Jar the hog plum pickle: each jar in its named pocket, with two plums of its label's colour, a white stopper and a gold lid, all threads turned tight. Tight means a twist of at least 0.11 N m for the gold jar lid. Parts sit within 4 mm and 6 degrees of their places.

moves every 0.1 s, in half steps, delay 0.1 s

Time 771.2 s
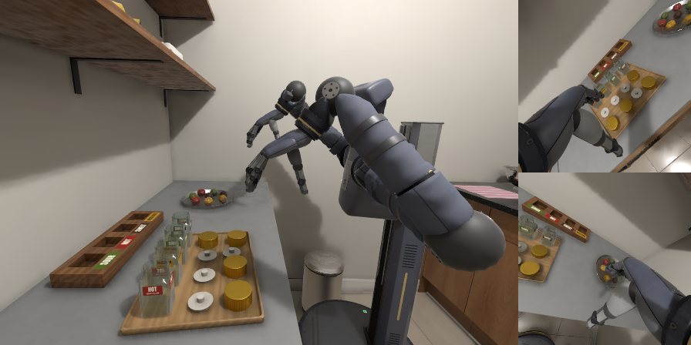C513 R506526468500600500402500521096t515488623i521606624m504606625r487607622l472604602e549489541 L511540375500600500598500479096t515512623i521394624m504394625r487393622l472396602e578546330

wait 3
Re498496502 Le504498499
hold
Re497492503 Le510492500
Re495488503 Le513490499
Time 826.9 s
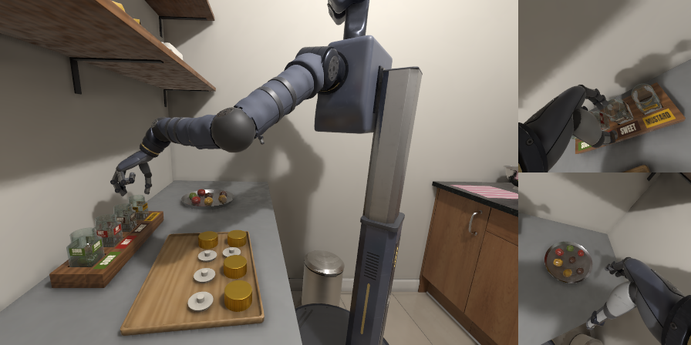C513 R493526511500600500423500564096t515488623i521606624m504606625r487607622l472604602e548448561 L403560430500600500599500515053t515487625i523419626m507420625r490459564l479461558e486509376

L523514609500512500500e485534560
L521514609500512500500r500501501
L522514607500514500500
L523516609500514500500
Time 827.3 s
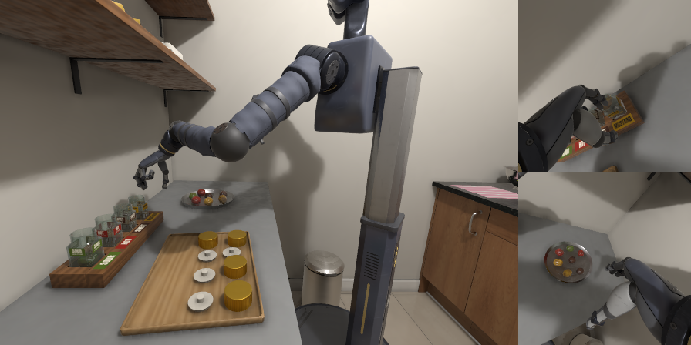C513 R493526511500600500423500564096t515488623i521606624m504606625r487607622l472604602e548448561 L408564457500600500600500504053t515487625i523419626m507420625r490460566l478461559e482519393

L522518607500512500500
L521520609502512500500
L522524607502514500500
L524524607500514500500
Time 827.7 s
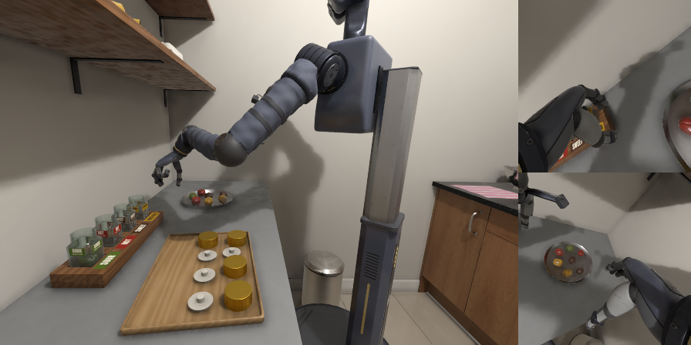C513 R493526511500600500423500564096t515488623i521606624m504606625r487607622l472604602e548448561 L412567478500600500600500495053t515487625i523419626m507420625r490460566l478461559e481523406

L522526605500512500500
L522528605500512502500
L523532603500512502500e503502580
L521536601502512500500
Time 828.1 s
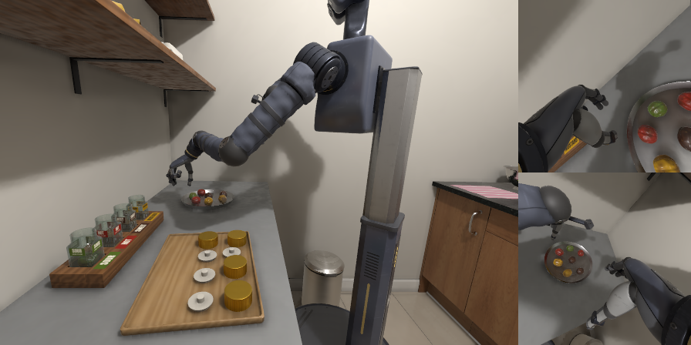C513 R493526511500600500423500564096t515488623i521606624m504606625r487607622l472604602e548448561 L418574503500600499599500484053t515487625i523419626m507420625r490460566l478461559e482526429

L518538588
L517540573
L511538552
L508536530
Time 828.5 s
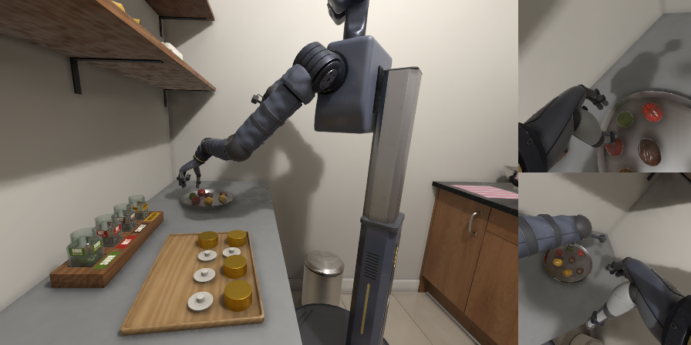C513 R493526511500600500423500564096t515488623i521606624m504606625r487607622l472604602e548448561 L421583520500600500598500482053t515487625i523419626m507420625r490460566l478461559e485525444

L503522513
hold
hold
L500500498
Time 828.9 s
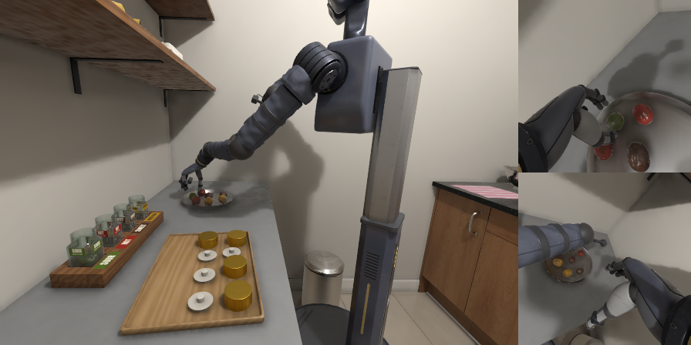C513 R493526511500600500423500564096t515488623i521606624m504606625r487607622l472604602e548448561 L421586521500600500598500482053t515487625i523419626m507420625r490460566l478461559e486525447

L500502498
L498508500
L498512500
L500508502
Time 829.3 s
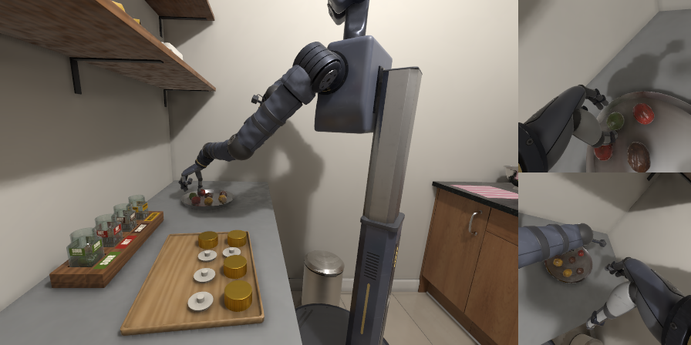C513 R493526511500600500423500564096t515488623i521606624m504606625r487607622l472604602e548448561 L421587521500600500598500482053t515487625i523419626m507420625r490460566l478461559e486525447

hold
L500500500
hold
L500502500t500496500i500504500m500505500
L502518500498500500500t500495500i500505500
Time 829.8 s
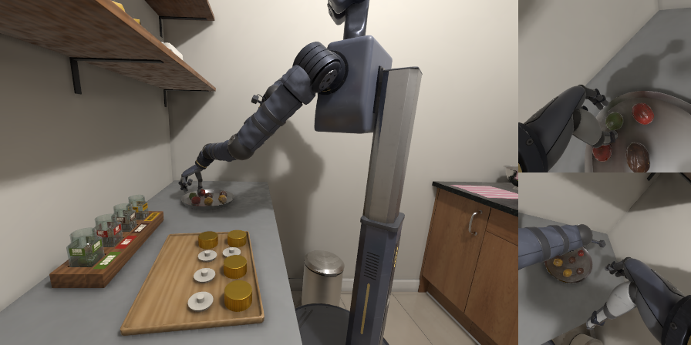C513 R493526511500600500423500564096t515488623i521606624m504606625r487607622l472604602e548448561 L421588521500600500598500482052t515487625i523419626m507420625r490460566l478461559e486525447

L502534500m500505500
L500534500t500496500i500506500m500505500
L500522500t500496500i500506500m500505500
Lt500496500i500506500m500505500
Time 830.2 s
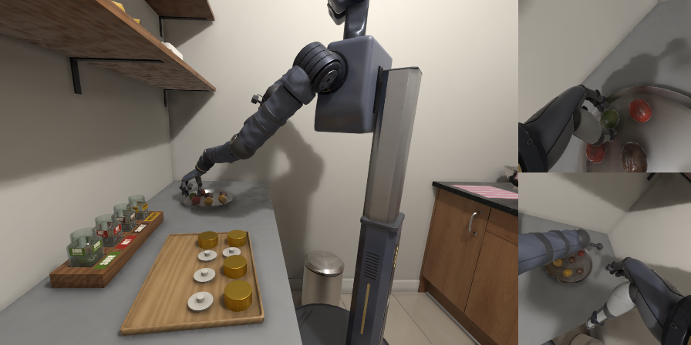C513 R493526511500600500423500564096t515488623i521606624m504606625r487607622l472604602e548448561 L421594521500600499598500482041t515482625i523426626m506426625r490460566l478461559e487525450

Lt500496500i500506500m500505500
Lt500499500i500507500m500506500
Li500502499m500501499
Lt500493499i500503499m500502499r500500499
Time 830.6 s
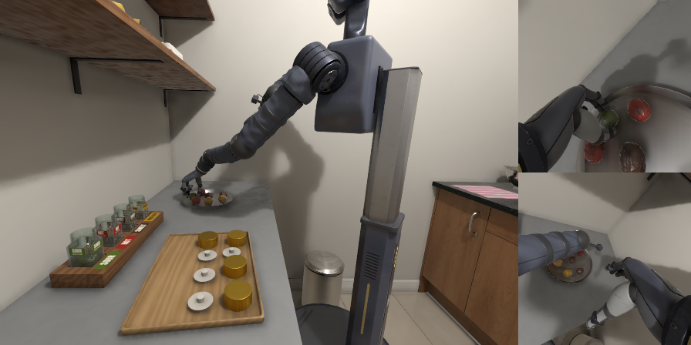C513 R493526511500600500423500564096t515488623i521606624m504606625r487607622l472604602e548448561 L421594521500600500598500482034t515481625i524432626m507432626r490460566l478461559e487525450

Lt501486497i500503498m500503498r500500497l501500498
Lt501484497i499505499m500505499
Lt501486497i499506498m500505498r500500497l501499497
L500496500i499508499m499507498r500500497
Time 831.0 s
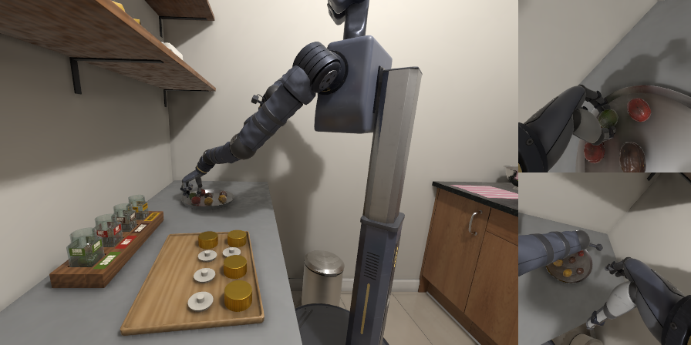C513 R493526511500600500423500564096t515488623i521606624m504606625r487607622l472604602e548448561 L421594521500600499598500482031t515477624i524431625m507431625r490460563l479461557e487525450

L500476500l501500498
L499450496r500500497l500500498
L494430472500498500500l500500498
L490424445500494500500e478502432
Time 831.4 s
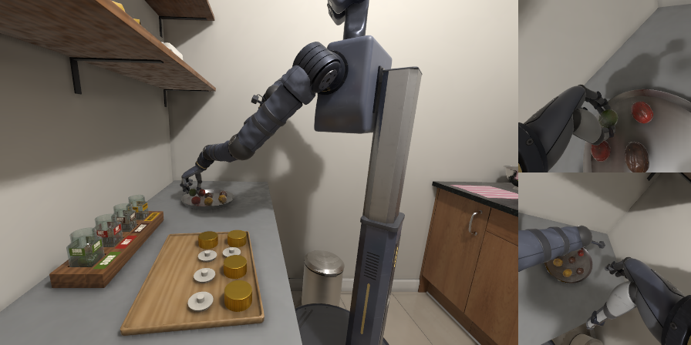C513 R493526511500600500423500564096t515488623i521606624m504606625r487607622l472604602e548448561 L421585519500600499598500482030t515477624i524432626m506432625r490460560l479460554e486526445

L484432421500490500500i499507498r500499497l500499498e479500420
L481444408500488500500e483500417
L479456399500488500500e488500415
L479462397500488500500r500499498l500499498e490496416
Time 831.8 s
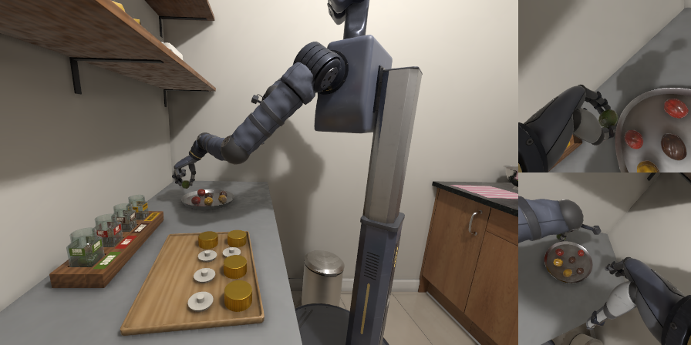C513 R493526511500600500423500564096t515488623i521606624m504606625r487607622l472604602e548448561 L417573500499600500600500490030t515477624i524432626m506432625r490459558l478459553e482526427

L479466397500488500500
L478470395500488498500
L478474393500488498500r500498499
L478476393500488500500
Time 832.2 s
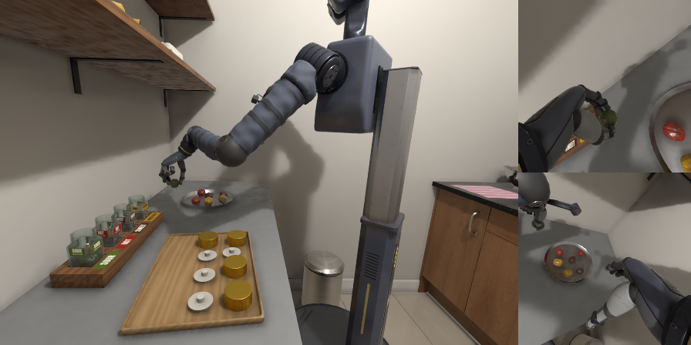C513 R493526511500600500423500564096t515488623i521606624m504606625r487607622l472604602e548448561 L412566478500600500600500499030t515477624i524432626m506432625r490458556l478458551e481524409

L478478393498488500500
L478480393498486500500e504470425
L478482393500486500500
L478484393500488500500
